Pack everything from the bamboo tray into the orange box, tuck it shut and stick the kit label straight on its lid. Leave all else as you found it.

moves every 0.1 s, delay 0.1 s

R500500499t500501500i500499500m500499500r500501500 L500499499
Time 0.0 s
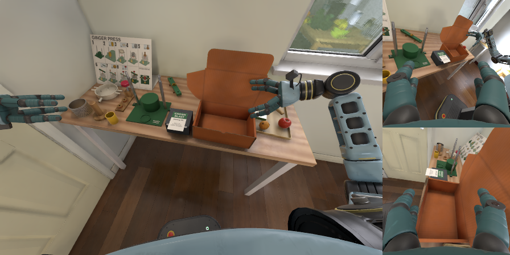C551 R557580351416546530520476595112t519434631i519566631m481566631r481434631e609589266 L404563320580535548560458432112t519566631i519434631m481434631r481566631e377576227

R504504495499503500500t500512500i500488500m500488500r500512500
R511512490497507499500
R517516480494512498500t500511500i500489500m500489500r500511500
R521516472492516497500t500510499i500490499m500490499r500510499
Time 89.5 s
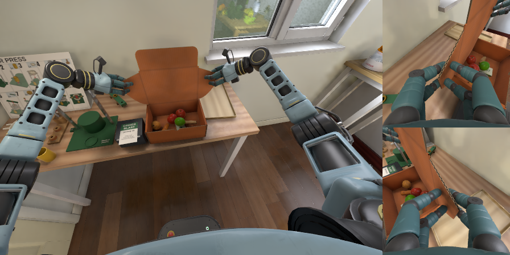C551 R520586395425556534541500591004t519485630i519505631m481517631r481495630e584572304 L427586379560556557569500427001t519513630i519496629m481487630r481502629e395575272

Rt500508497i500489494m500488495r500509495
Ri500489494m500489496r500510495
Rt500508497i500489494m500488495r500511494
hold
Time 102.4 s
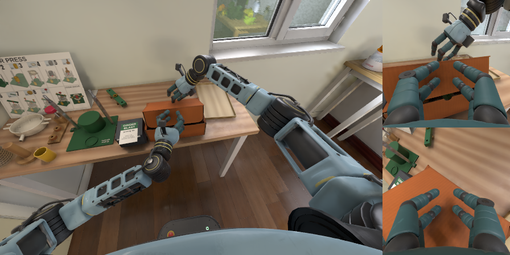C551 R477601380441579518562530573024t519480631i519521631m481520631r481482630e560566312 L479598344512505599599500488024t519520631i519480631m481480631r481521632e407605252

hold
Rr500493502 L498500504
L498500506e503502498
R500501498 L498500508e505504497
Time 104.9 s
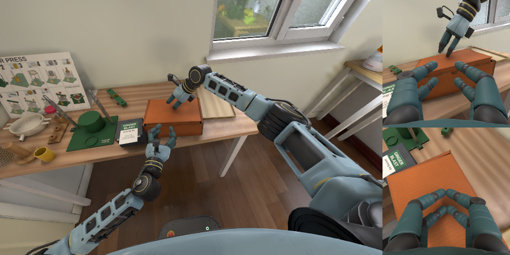C551 R474608375441579518534503594000t519491630i519508630m481508630r481493629e561569311 L470607332509506599597521490031t519523631i519477631m481476631r481523631e407610228

R498507497508490498500r500496502 L482506488496497522500
R498506497507491498500r500496502 L482506489496497522500
R499505498505494499500m500502502r500496502 L482506489497497522500e486491499
R499504499 L482507489497497522500e487491499
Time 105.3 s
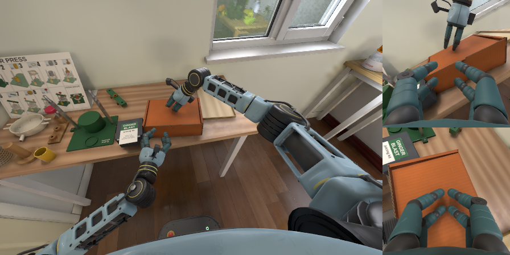C551 R473610375441579518522493597005t519489631i519510631m481510630r481492630e561570311 L464610328503512599589546492031t519523631i519477631m481476631r481523631e402607226

R500498501498502501500r500495503 L482507489497496522500e488492499
R503492503495506502500r500494503 L482507489496496523500
R515485507494503505500 L482507489496496523500
R529480510496498507500r500498501 L483507488496497523500
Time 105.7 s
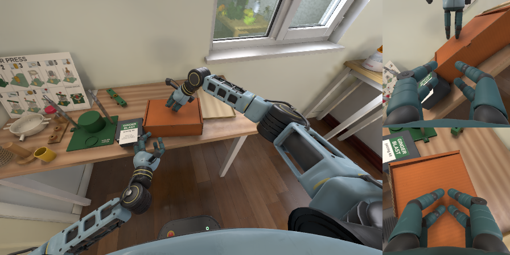C551 R473610375441579518522494597005t519489631i519510631m481510632r481490632e560570311 L458612324496516599574567493031t519523631i519477631m481476631r481523631e398604225

R541483513499490508500t500501500m500499499r500502499 L484506488497497522500
R546488514502485509500 L484506488497497522500
R541493513503484508500 L482507490497497522500
R533495511503486506500 L480508491496497522500
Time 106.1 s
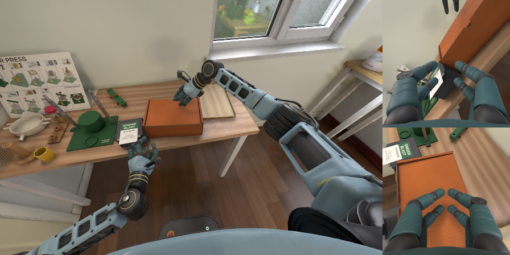C551 R484604379434574511514498599004t519490631i519510631m481510631r481488632e566570311 L452614320488518598554584491031t519523631i519477631m481476631r481523631e395602224

R520497506502491504500 L477508493496498523500
L474507496497499523500
L470508500497500522500e483482503
L467508504496501521500
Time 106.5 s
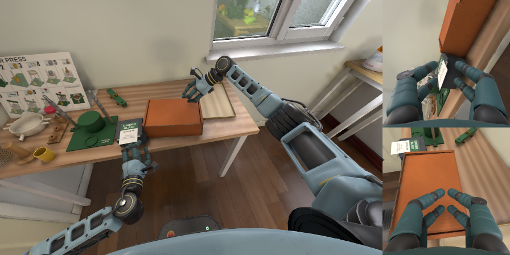C551 R493603382428570504502496600004t519490631i519510631m481510631r481489632e567569311 L444617318481518597530595488031t519523631i519477631m481476631r481523631e391598222

L468507507496501518500
L473506507497501515500
L483503505498501509500
L492501502
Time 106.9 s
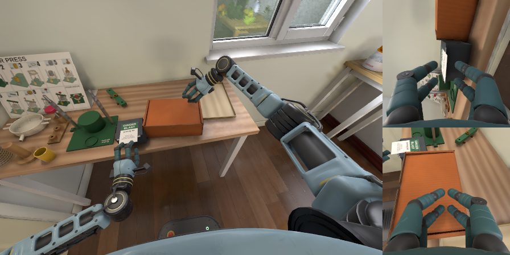C551 R493603382428570504502496600004t519490631i519510631m481510631r481489632e567569311 L433620320478517596508598484031t519523631i519477631m481476631r481523631e386591223

hold
hold
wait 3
L502500499
hold
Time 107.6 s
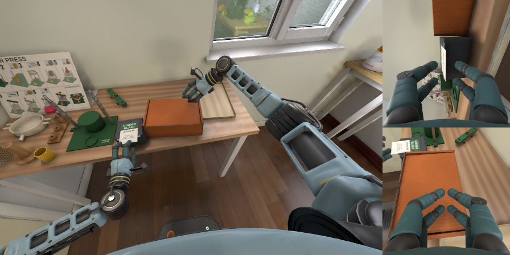C551 R493603382429570504502496600004t519490631i519510631m481510631r481489632e567569311 L431620320478518596504598483031t519523631i519477631m481476631r481523631e384590223

hold
hold
hold
L499499506t500495500i500505500m500506500r500496500
L498499512
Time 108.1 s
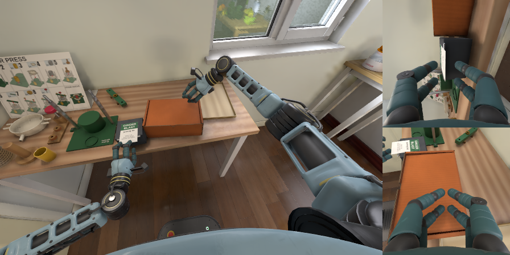C551 R493603382429570504502496600004t519490631i519510631m481510631r481489632e567569311 L431621321478518596504598483030t519523631i519477631m481476631r481523631e385590223

L497499517t500495500i500505500
L497500517t500495500i500505500m500506500r500496501
L498499512t500495500i500505500m500506500r500496501
Lt500495500i500505500m500506500r500496500
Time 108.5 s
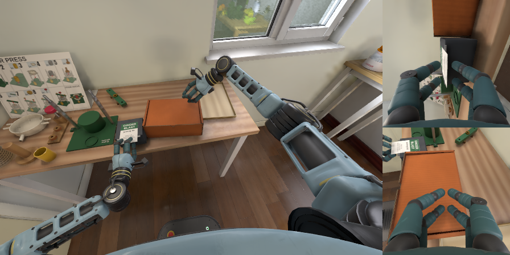C551 R493603382429570504502496600004t519490631i519510631m481510631r481489632e567569311 L430621326478518596504598483018t519517631i519483631m481483631r481519631e386592225

Lt500495500i500505500m500506500r500494500
Lt500495500i500505500m500506500r500494500
Lt500495500i500505500m500506500r500495500
Lt500495500i500505500m500506500r500495500
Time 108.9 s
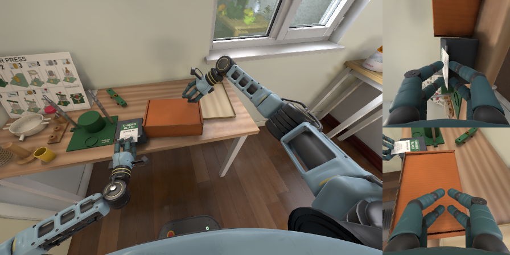C551 R493603382429570504502496600004t519490631i519510631m481510631r481489632e567569311 L430620327478518596504598483006t519510631i519488631m481490631r481513631e386592226

Lt500495500i500505500m500505500r500494500
Lt500496500i500505500
Li500501500m500501500r500494500
L500498499t500497498i500505498m500507497r500496498
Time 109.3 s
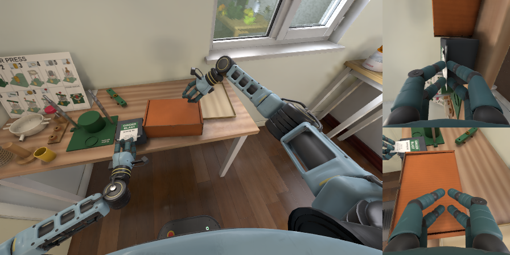C551 R493603382429570504502496600004t519490631i519510631m481510631r481489632e567569311 L430620327478518596504598483000t519507632i519492632m481493632r481508632e386592226

L500492499t500494496i500510495m500512494r500492495
L500484498t500491495i500514492m500516491r500489493
L501476497i500513493m500515492r500489494
L503471498i500512494m500513493
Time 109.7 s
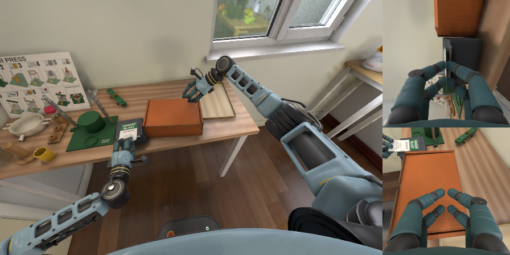C551 R493603382429570504502496600004t519490631i519510631m481510631r481489632e567569310 L430617327478518596504598483000t519506630i519493631m481495631r481507630e385591226

L508466503499501500500
L514462510498502500500t500493497e501500517
L523459519496503500500m500513494e509509528
L530459526495503500500e517517539
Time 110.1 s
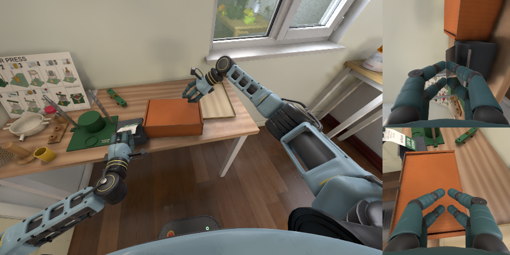C551 R493603382429570504502496600004t519490631i519510631m481510631r481489632e567569311 L433606329479519596504598481000t519505630i519494631m481495631r481507630e384590228

L538464532493504499500e528523549
L543472535491505499500e536522555
L547482537489505498500e542518558
L549490538487505498500e546512559
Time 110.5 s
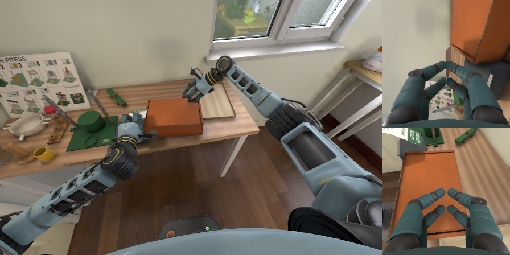C551 R493603382429570504502496600004t519490631i519510631m481510631r481489632e567569311 L445595340483528595504596472000t519505630i519494631m481495631r481507630e392596243

L551495539487505498500e548505557
L551498539486506498500
L551499539486505498500
L548499538486505498500
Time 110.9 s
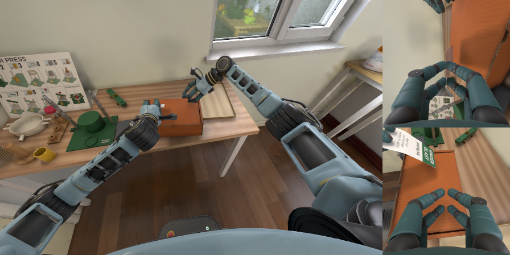C551 R493603381429570504502496600004t519490631i519510631m481510631r481489632e567569310 L462594354489543590504590457000t519505630i519494631m481495631r481507630e407599262

L542500532488504498500
L533500525491504499500
L520500514495502499500
L508500506
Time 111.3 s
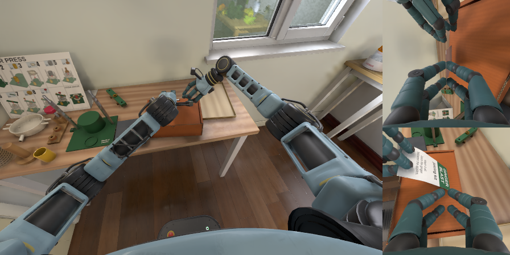C551 R493603381428570504502496600004t519490631i519510631m481510631r481489632e566569310 L476594364494555583503584445000t519505630i519494631m481495631r481507630e423595275

hold
hold
hold
hold
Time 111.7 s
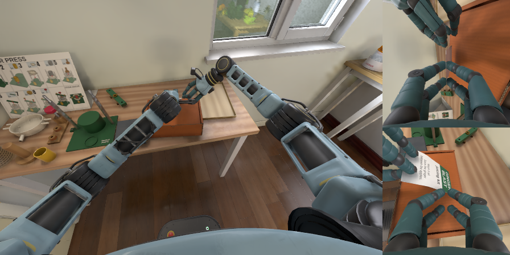C551 R493603381428570504502496600004t519490631i519510631m481510631r481489632e567569310 L477594366494556583504583444000t519505630i519494631m481495631r481507630e425594277

hold
hold
L498500499
hold
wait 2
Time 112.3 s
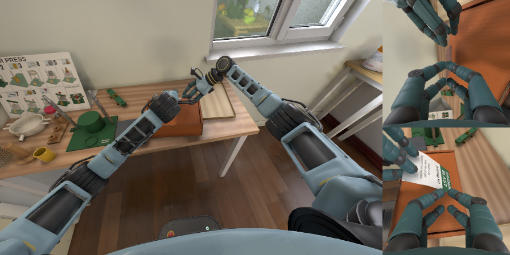C551 R493603381428570504502496600004t519490631i519510631m481510631r481489632e567569310 L477594366494556583504583444000t519505630i519494631m481495631r481507630e425595277

hold
L500507495499500500500
R498499498 L500515492498500500500
R488499498500502500500 L500521489
R477500498500504500500 L500521488
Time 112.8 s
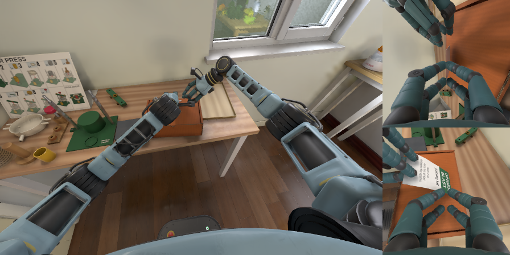C551 R492603381428570504502496600004t519490631i519510631m481510631r481489632e566569310 L477597364495557582504582443000t519505630i519494631m481495631r481507630e424596276

R466501497500506499500 L500520488499500500500
R463502497500507499500 L499518489
R467507497500506500500 L500517490499500500500e495504494
R476512498 L500514492499500500500
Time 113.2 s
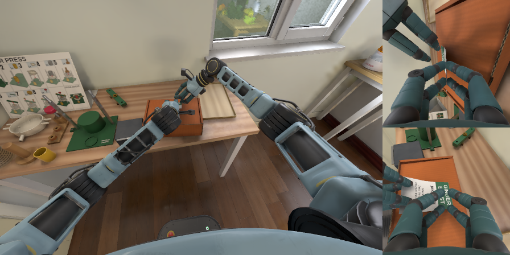C551 R482604381429570509508496600004t519490631i519510631m481510631r481489632e562570311 L477604361495558581504582442000t519505630i519494631m481495631r481507630e423599272

R486516498 L500509495
R493515498 L500505497499500500500
R497513498 L500501498
R499510499
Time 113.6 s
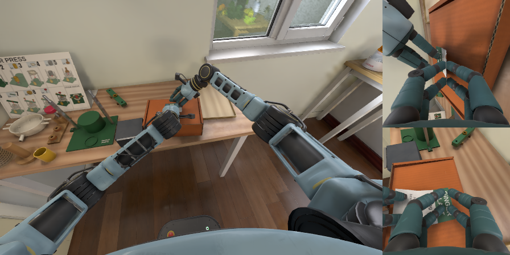C551 R477609381429570510510497599004t519490631i519510631m481510631r481489632e557571310 L477607359495559581504581442000t519505630i519494631m481495631r481507630e422600271

hold
hold
Rm500501500
Rr500501500
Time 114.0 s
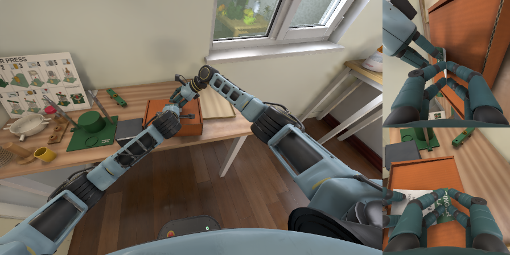C551 R476609381429570510511496599004t519490631i519510631m481510631r481490631e556572311 L477608360494559581504581441000t519506631i519494630m481495631r481507630e422600272

hold
Rm500501501
Lt500496499i500506498m500507497r500494498
Lt500501500i500499500m500501500r500501500
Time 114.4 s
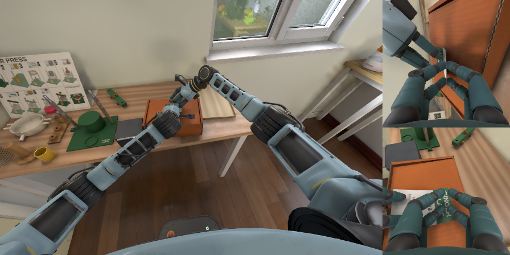C551 R476609381429570510511497599004t519490631i519510631m481510631r481490631e556572311 L477608360494559581504581441000t519506631i519494631m481495631r481507630e422600272

Lt500502500i500498500m500498500r500502500
Lt500504500i500496500m500496500r500504500
Lt500511500i500490500m500487500r500511500
Lt500521499i500478500m500476499r500525499
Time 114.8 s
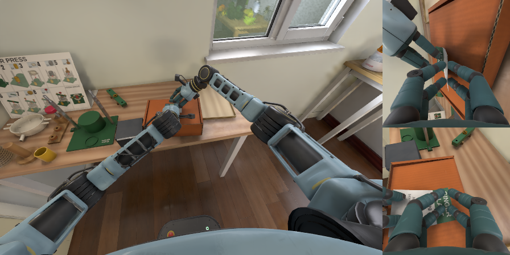C551 R476609381429570510511496599004t519490631i519510631m481510631r481490631e556572311 L477607360494559581504581441002t519509631i519491631m481492631r481510631e422600272

Lt500529499i500475501m500473500r500534498
Lt500530497i500480500r500532497
Lt500523497r500525496
Rr500503500 Lt500516496r500518496
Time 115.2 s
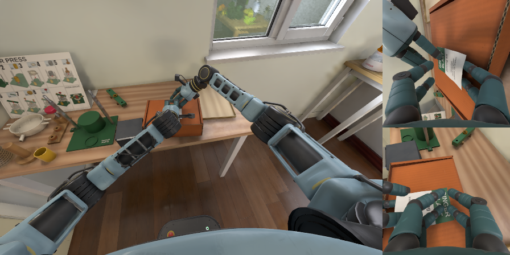C551 R476609381429570510511497599004t519490631i519510631m481509631r481488631e556572311 L477607360494558581504581442055t519538630i519467632m481467632r481538630e422600272

Rm500502501r500504500 Lt500511498r500514498
Rm500501500r500505500 L500502499t500505501i500503500m500503500r500505501
Rm500500499r500506500 L500501499t500492502i500512498m500512498r500489502
Rm500500499 Lt500484501i500521496m500521496r500477500
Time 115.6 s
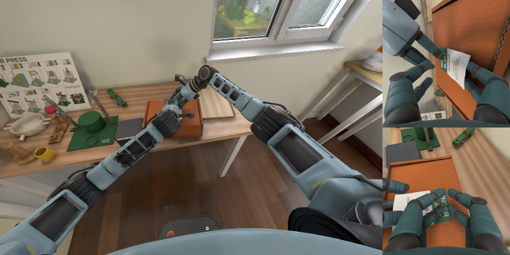C551 R476609381429570510511497599004t519490631i519510631m481511631r481487632e556572311 L477606360495558581504582442060t519542629i519466631m481465631r481542629e422599272

Rr500506499 L500500501t500481499i500523494m500524494r500472497
Rr500504499 Lt500500501i500490501m500490501r500502501
Rm500500501 Lr500513502
Lr500519503
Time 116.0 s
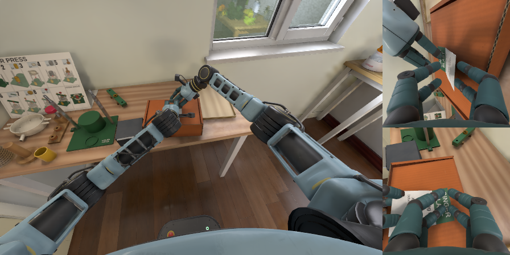C551 R476609381429570510511497599004t519490631i519510631m481510631r481492631e556572311 L477606360495559581504581442043t519532630i519473630m481473630r481529631e422599273

Rr500502500 Lr500514501
Rm500500501 Lr500509500
hold
Rr500502499 L500500498
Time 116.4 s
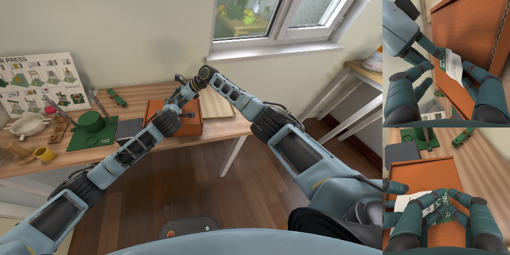C551 R476609381429570510511497599004t519490631i519510631m481510631r481491631e556572311 L477606360495558581504581442055t519536631i519465631m481464631r481539632e422599272

L500499497r500503499
Rr500502499 L500499495r500502499
L500499494r500501499
L500499493r500497500
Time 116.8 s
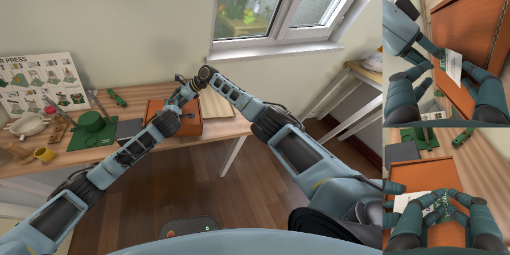C551 R476609381429570510511496599004t519490631i519510631m481509631r481491631e556572311 L477606359495559581504581442055t519536631i519464631m481464631r481541631e422599272

Rm500502501r500501500 L500499493r500496500
L500499492r500496500
L500499490r500497500
L501499489
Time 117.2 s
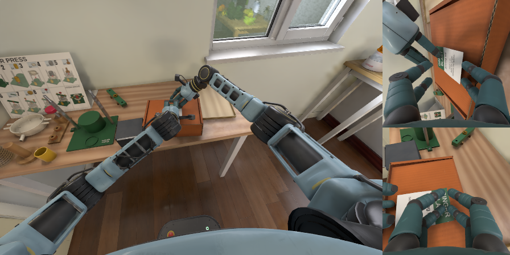C551 R476609381429570510511496599004t519490631i519510631m481509631r481491631e556572311 L477606356495559581504581442055t519536631i519464631m481464631r481537631e422600271

L501499488
Rm500503501 L501499490
L500499493
hold
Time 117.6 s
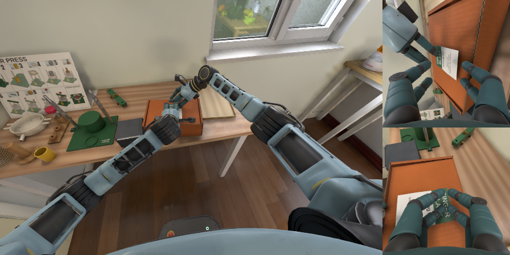C551 R476609382429570510511496599004t519490631i519510631m481509631r481491631e556572311 L478605353495559581504581442055t519536631i519464631m481464631r481536631e421601270

hold
Rm500503501
Rr500499500
hold
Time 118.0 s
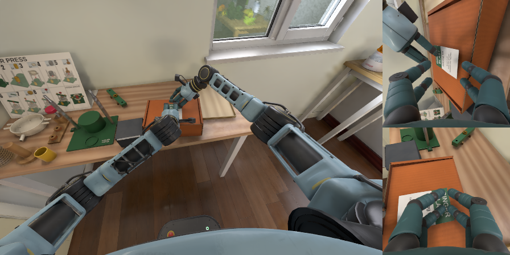C551 R476609381429570510511496599004t519490631i519510631m481509631r481491631e556572311 L478605353495559581504581441055t519536631i519464631m481464631r481536631e421601270

hold
L501500501
Rm500504502
L501500501
Rr500499501
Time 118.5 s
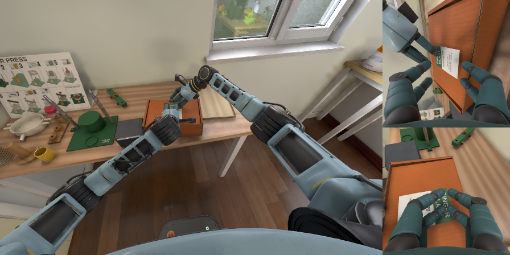C551 R476609381429570510511496599004t519490631i519510631m481509630r481490630e556572311 L478605353495559581504581441055t519536631i519464631m481464631r481536631e421601270

hold
Rm500505502
hold
R501504500t500493500i500506500m500512502r500492501 L499499500t500506500i500494500m500494500r500505500
R501497499t500490500i500509500m500516501r500487501 L497492497t500512500i500488500m500488500r500512500
R502489498m500518501r500485501e506493502 L492483494
R505486495t500496500m500514501r500486501 L484473491500501498500t500507500i500492500r500508500
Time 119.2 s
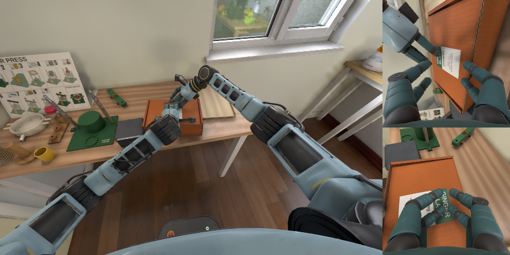C551 R476609381429570510511496599013t519485631i519514631m481514631r481488630e556572311 L478605353495559581504581441065t519541631i519460631m481460631r481540631e421601270

R508486490m500502500r500496500 L474467490499502495500
R509494487m500495499r500502499 L463470494499503490500
R508502488 L454477499498504487500
R505512492r500504500 L448484504498505484500e459494476
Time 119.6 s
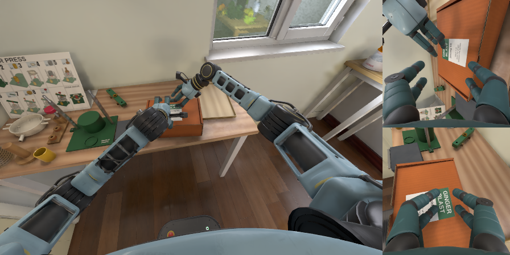C551 R479606378429570510511496599022t519481631i519519631m481523631r481478631e563572310 L468594350501560580508580440079t519548631i519452631m481452631r481548631e412599266

R503517496m500497500 L446486505498505483500e459492473
R501514498 L446487505498505483500
R500506499 L446486505498505483500
R501497499 L447487505498505483500
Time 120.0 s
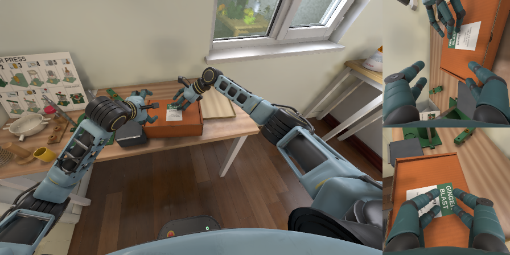C551 R480609377429570510511496599022t519481631i519519631m481520631r481481631e564573309 L453590351516560578518576438079t519548631i519452631m481452631r481548631e402597259

R498489499 L449488506498505484500
R488486498 L457490505499504486500
R476487497 L467491503499503489500
R469494496 L481494501500502493500
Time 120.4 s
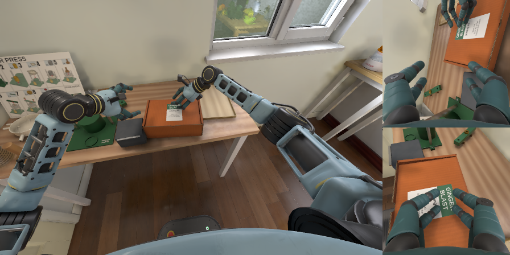C551 R479607377429570510511496599022t519481631i519519631m481519631r481481631e564572310 L436586353532558575528570434079t519548631i519452631m481452631r481548631e393594251

R469501497
R479511498
R490517499 L501499499
R498514499
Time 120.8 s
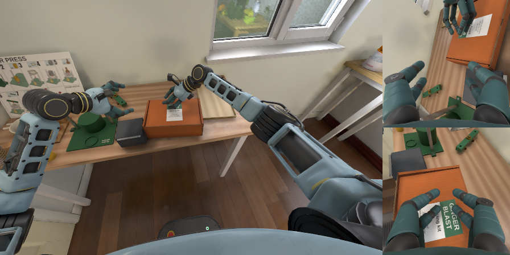C551 R469607377429570510510496599022t519481631i519519631m481519631r481481631e556571311 L431585354537556574532568434079t519548631i519452631m481452631r481548631e392593249

R501506498
R501497498
R501489496r500499500
R502486485
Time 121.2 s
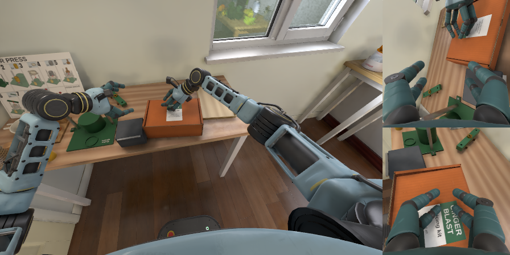C551 R468609377429570510511496599022t519481631i519519631m481520631r481482631e554572311 L431585354537556575532568434079t519548631i519452631m481452631r481548631e392593250

R503488470e530504497
R504496460
R504503460
R503512473
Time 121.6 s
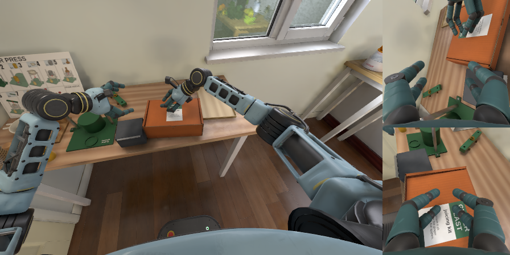C551 R469606369430570511511496599022t519481631i519519631m481519631r481481631e563573310 L431585353537556575531568434079t519548631i519452631m481452631r481548631e392593249

R501517486
R501515495
R501507498
R501497498
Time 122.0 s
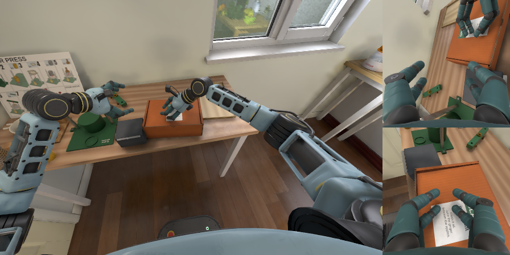C551 R469610363429570511511496599022t519481631i519519631m481519631r481481631e567576308 L431585354537556575531568434079t519548631i519452631m481452631r481548631e392593249

R503489499
R514486500
R526487500
R533494500
